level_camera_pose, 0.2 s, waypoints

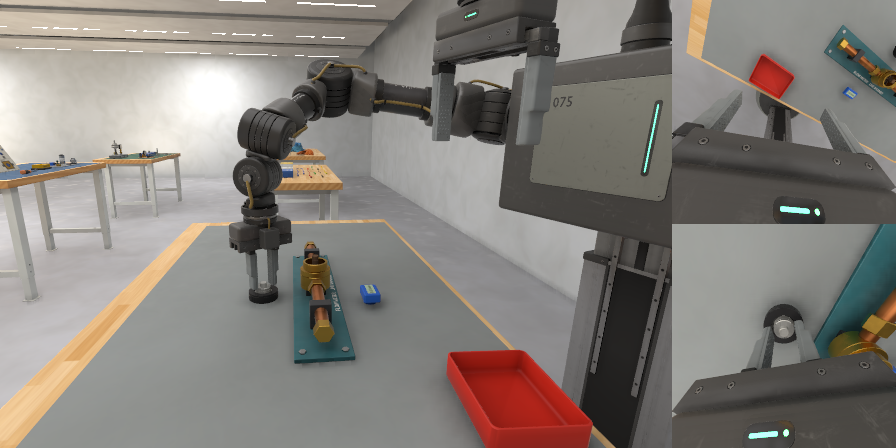R -142 294 705, 0 100 0, 79 0 61, 30. L 149 2 407, 0 100 0, -41 0 91, 110. Base. Camera 331, 0 24 97, 100 -1 0
R464574426500600500579500561030 L537501352500600500459500591110 B500500500

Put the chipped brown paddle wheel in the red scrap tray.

R465569426500600500578500563030
